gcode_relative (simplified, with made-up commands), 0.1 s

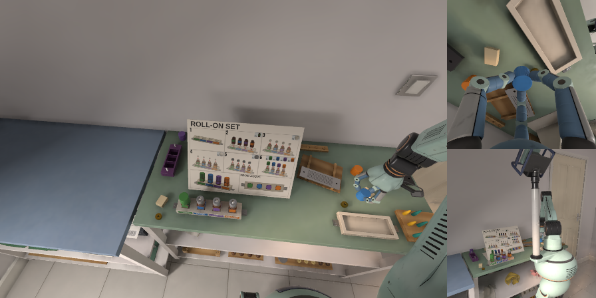R 424 -269 894, -1 0 -100, -38 93 0, 30, tips 0 -22 146, 21 12 147, -20 12 146. Base. Camera 44 218 1562, 62 7 -78, 11 -99 0

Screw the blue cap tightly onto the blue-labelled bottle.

G91 G1 X-3.9 Y23.0 Z3.6 A0.1 B-0.1 C3.5 S15.0
